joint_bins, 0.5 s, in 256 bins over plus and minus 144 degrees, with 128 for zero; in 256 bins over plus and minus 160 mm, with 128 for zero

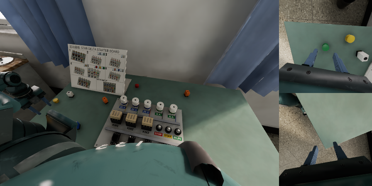R joints 113 102 -113 121 -94 92 -70, 300 -449 170, 0 1 -100, 100 0 0, 50. L joints 106 119 -117 89 84 -76 -116, 175 658 69, 2 -1 -100, 100 4 2, 51. Torso joints 419. Base. Head 25 47. Camera 102 34 547, 62 29 -73, 42 -91 0

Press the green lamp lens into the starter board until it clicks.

128 128 128 128 128 127 128 116 130 127 124 127 127 130 128 119 131 128 128 128 128 128
